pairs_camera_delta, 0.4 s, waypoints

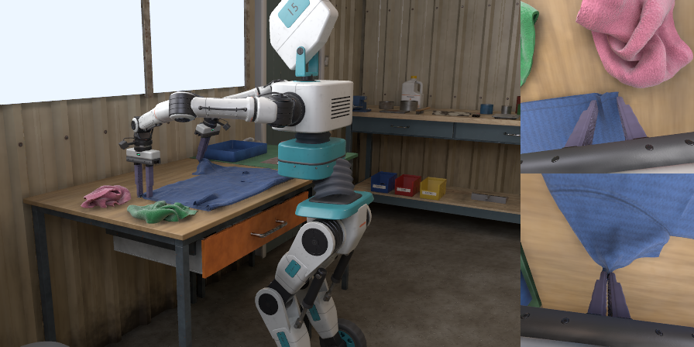R -281 -77 2382, -31 87 39, -52 19 -83, 4. L -433 74 1920, -1 98 22, -85 -12 51, 38. Base. Camera 1303, 0 -98 -22

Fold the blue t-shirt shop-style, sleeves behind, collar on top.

R: position x=+0 y=+0 z=+0 grip=+2 | L: position x=+3 y=+6 z=-1 rotation rx=+0.0 ry=-0.5 rz=-0.4 grip=-12 | base forward=+0 left=+0 turn_left=+0.0
